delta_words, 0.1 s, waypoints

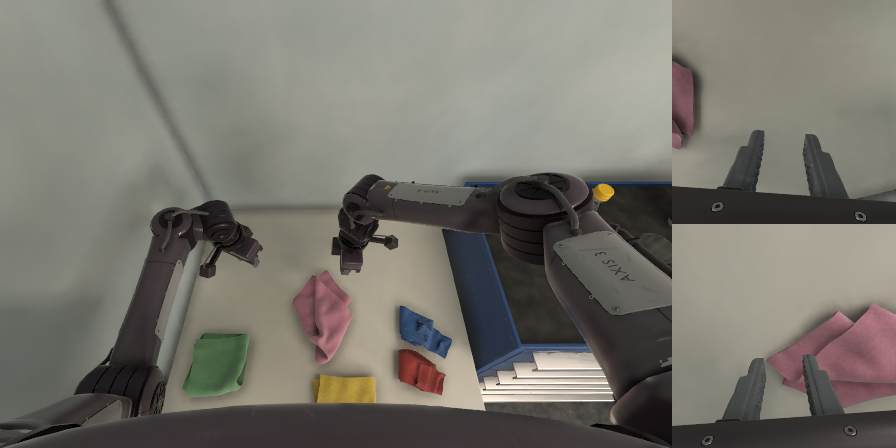R 25 734 392, -11 99 6, -1 6 -100, 32. L -226 712 394, 6 99 14, -90 -1 43, 34. Base. Head 0 54. Camera 1641, 0 82 58, 100 0 0

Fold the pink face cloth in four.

R left 17 up 3 away 5 ccw 12 tipright 1 L right 1 up 6 near 2 B500500500 E502499
